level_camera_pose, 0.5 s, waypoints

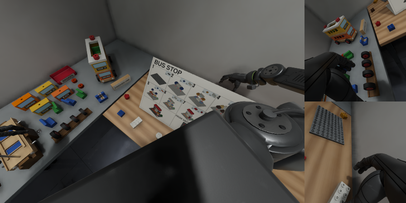R 447 479 386, -1 100 0, -45 0 90, 75, tips 13 -4 104, 20 83 105, 5 84 105, -8 34 55, -18 33 50. L -470 366 44, 0 100 1, -24 1 -97, 81, tips 13 10 103, 18 -89 104, 3 -90 105, -11 -90 102, -24 -88 86. Base. Camera 559, 0 86 51, 100 0 0
R612620346499600500455500590075t500500500i500500500m500500500r500500500l500500500 L383592261500600501476501403081t500500500i500500500m500500500r500500500l500500500 B500500500

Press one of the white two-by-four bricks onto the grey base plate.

R615626346500600500455500590075l500500501 L382592261500600500476500403081
